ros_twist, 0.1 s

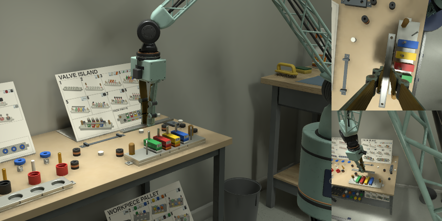R 252 -742 123, 0 -3 -100, 59 81 -3, 21. Base. Camera 1758 -305 621, -93 -23 -28, -23 97 -2

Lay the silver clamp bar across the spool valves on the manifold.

twist: {linear: {x: 0.052, y: 0.233, z: 0.060}, angular: {x: 0.00, y: 0.00, z: 0.00}}
gripper: {position: 0.000}
cmd_vel: {linear: {x: 0.000, y: 0.000}, angular: {z: 0.00}}
